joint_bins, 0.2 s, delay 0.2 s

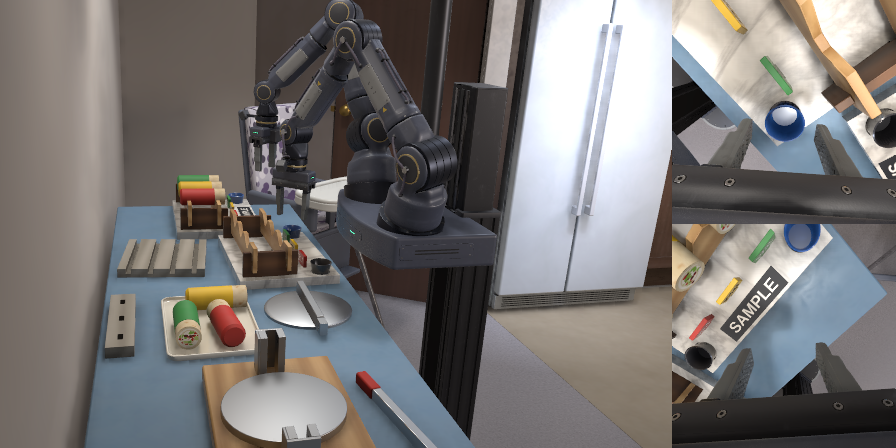R joints -6 11 -42 117 -13 44 17, 322 -404 171, 0 0 -100, -68 -74 0, 65. L joints -65 58 -12 101 -3 39 109, 290 -145 94, 1 1 -100, 76 -66 0, 65. Torso joints 574. Base. Camera 668 1553 590, -27 -92 -29, -96 27 6

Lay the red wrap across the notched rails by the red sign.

128 128 128 128 128 128 128 151 140 111 118 142 126 128 122 129 128 128 128 128
